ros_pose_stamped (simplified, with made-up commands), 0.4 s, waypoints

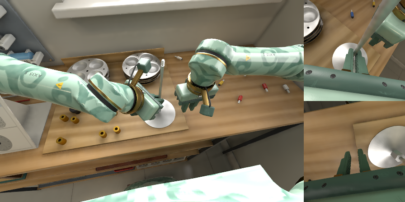R 379 -178 50, 0 -1 -100, -7 100 -1, 19. L 397 -71 102, 36 -61 -71, -86 -51 0, 7. Base. Camera 179 -12 438, 54 -9 -84, -17 -99 0
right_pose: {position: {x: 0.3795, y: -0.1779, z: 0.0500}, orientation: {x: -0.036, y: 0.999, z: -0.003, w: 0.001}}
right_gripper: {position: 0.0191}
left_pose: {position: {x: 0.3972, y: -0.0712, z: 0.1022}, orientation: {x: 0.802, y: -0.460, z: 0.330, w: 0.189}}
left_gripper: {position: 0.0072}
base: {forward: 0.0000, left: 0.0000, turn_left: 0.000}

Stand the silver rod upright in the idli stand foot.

right_pose: {position: {x: 0.3789, y: -0.1777, z: 0.0496}, orientation: {x: -0.036, y: 0.999, z: -0.003, w: 0.002}}
left_pose: {position: {x: 0.3967, y: -0.0711, z: 0.0969}, orientation: {x: 0.803, y: -0.462, z: 0.329, w: 0.185}}
left_gripper: {position: 0.0302}
base: {forward: -0.0002, left: 0.0001, turn_left: 0.000}
